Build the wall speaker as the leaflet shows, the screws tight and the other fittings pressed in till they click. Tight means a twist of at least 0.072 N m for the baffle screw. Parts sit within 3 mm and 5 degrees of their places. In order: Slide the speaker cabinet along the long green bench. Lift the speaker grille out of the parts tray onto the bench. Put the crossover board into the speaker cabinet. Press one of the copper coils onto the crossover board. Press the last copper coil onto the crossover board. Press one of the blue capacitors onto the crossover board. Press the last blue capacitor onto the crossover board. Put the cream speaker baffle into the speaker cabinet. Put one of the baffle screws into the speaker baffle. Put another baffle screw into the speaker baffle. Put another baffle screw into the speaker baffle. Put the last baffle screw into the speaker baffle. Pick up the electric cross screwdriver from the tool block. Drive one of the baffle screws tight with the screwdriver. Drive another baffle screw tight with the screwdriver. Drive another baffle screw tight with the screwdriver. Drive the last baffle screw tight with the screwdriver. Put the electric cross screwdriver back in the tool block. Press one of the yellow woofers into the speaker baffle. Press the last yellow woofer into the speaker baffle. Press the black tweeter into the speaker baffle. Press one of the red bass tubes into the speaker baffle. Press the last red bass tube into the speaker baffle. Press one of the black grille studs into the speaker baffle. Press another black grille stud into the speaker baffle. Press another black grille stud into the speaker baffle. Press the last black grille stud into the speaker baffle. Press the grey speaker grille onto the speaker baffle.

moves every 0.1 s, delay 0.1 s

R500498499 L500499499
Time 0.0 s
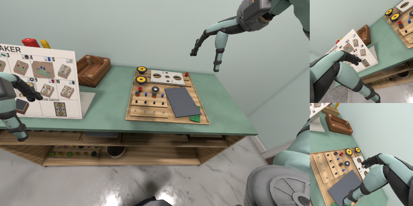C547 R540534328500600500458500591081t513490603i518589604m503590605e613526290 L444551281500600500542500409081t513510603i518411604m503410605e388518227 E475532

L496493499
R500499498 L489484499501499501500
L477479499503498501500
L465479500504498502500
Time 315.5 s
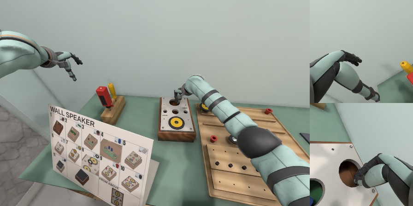C543 R531612376499600500462499593000t513533605i518541605m504534601e569574287 L410553364498593538506538408081t513508604i518414605m503413605e376535262 E509529

R509501503
hold
hold
R505501499
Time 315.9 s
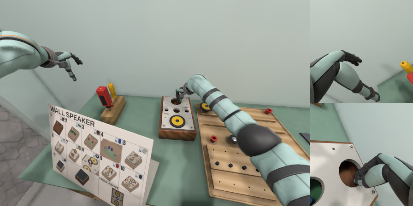C543 R533612377500600501462499593000t513533605i518541605m504534601e569574287 L410553364498593538506538408081t513508604i518414605m503413605e376535262 E509529

R501501496
R496500494
R496494494500500500500
R497487495m500503502
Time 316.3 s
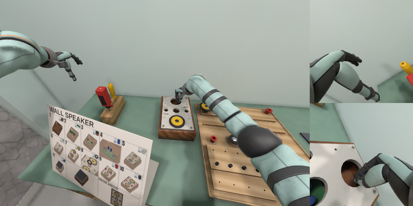C543 R531612375500600501463500593000t513534604i518542605m503538603e569575286 L410553364498593538506538408081t513508604i518414605m503413605e376535261 E509529

R498482497
R500483497
R501489497
hold
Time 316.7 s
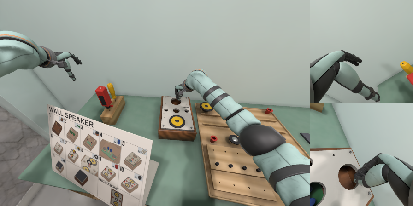C543 R530606374500600501462499593000t513534604i518542605m503540604e570573286 L410553363498593538506538408081t513508604i518414605m503413605e376534261 E509529

hold
hold
hold
hold
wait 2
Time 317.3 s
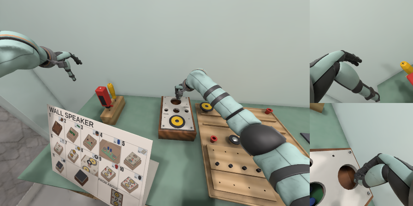C543 R530605374500600501463499593000t513534604i518542605m504540604e570573286 L410553363498593538506538408081t513508604i518414605m503413605e376534261 E509529

hold
R510491496t500500501i500502500m500505501
R521486495t499482503i501520504m499523505
R535490494t500463500i500539501m500536503
R547497492t500460498i499542498m500541499
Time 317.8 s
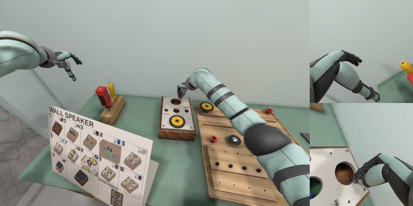C543 R535603373500600501463499593005t512530606i518547607m503548607e574573285 L410553363498593538506538408081t513508604i518414605m503413605e376534261 E509529

R552503492t501472496
R553506492m500515497
R552508492i500504499
R548511493499501500500
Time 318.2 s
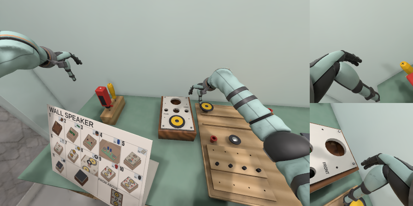C543 R557604371500600501462499593081t513492604i518588605m503587606e587575280 L410553363498593538506538408081t513508604i518414605m503413605e375534261 E509529

R536515494
R523516495
R511510497
hold
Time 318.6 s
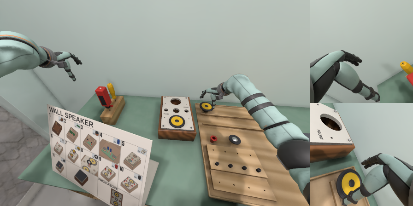C543 R573610369500600500463500593081t513490603i518589604m503589605e593578276 L410553363498593538506538408081t513508604i518414605m503413605e375534261 E509529

hold
hold
hold
hold
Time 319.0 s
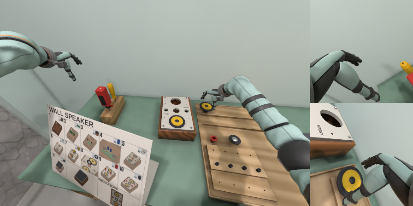C543 R574611369500600500463500593081t513490603i518589604m503589605e593578276 L410553363498593538506538408081t513508604i518414605m503413605e375534261 E509529

R500499499
hold
R500498499
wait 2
R500507499
R500516499501499500500
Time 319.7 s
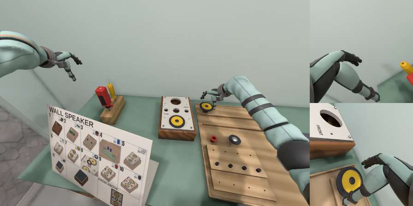C543 R573612369500600500463500593081t513490603i518589604m503589605e593578276 L410553363498593538506538408081t513508604i518414605m503413605e375534261 E509529

R500517499
R501513499
R501507498
hold
